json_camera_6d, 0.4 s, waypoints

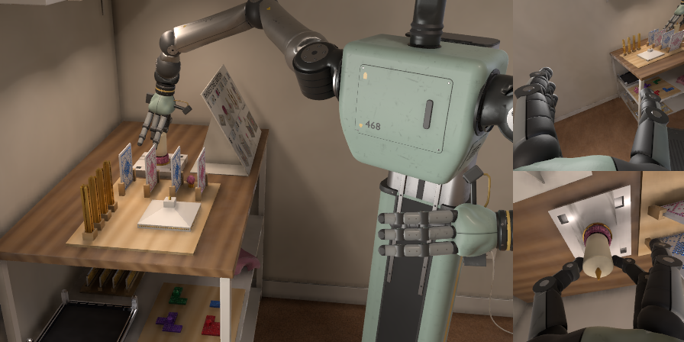R -311 -111 1734, -19 89 42, -28 36 -89, 37, tips 0 -29 144, 23 80 145, 0 26 146, -23 88 141. L 216 89 846, -94 2 34, 34 -2 94, 126, tips 0 76 145, 23 -74 147, 0 -74 147, -23 -74 147. Base. Camera 1536, 2 -92 -40
{"right": {"position": [-0.311, -0.111, 1.734], "rotation": [0.942, 0.285, -0.178, -0.277, 0.359, -0.891], "gripper": 0.037, "thumb": [0.000, -0.029, 0.144], "index": [0.023, 0.080, 0.145], "middle": [0.000, 0.026, 0.146], "ring": [-0.023, 0.088, 0.141]}, "left": {"position": [0.216, 0.089, 0.846], "rotation": [-0.023, -1.000, -0.017, 0.339, -0.024, 0.941], "gripper": 0.126, "thumb": [0.000, 0.076, 0.145], "index": [0.023, -0.074, 0.147], "middle": [0.000, -0.074, 0.147], "ring": [-0.023, -0.074, 0.147]}, "base": [0.000, 0.000, 0.000]}

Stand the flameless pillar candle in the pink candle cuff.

{"right": {"position": [-0.312, -0.102, 1.737], "rotation": [0.942, 0.285, -0.177, -0.276, 0.359, -0.891], "gripper": 0.022, "thumb": [0.000, -0.007, 0.137], "index": [0.023, 0.080, 0.145], "middle": [0.000, -0.006, 0.133], "ring": [-0.023, 0.089, 0.140]}, "left": {"position": [0.216, 0.089, 0.847], "rotation": [-0.022, -1.000, -0.017, 0.338, -0.024, 0.941], "gripper": 0.126, "thumb": [0.000, 0.076, 0.145], "index": [0.023, -0.074, 0.147], "middle": [0.000, -0.074, 0.147], "ring": [-0.023, -0.074, 0.147]}, "base": [0.000, 0.000, 0.000]}
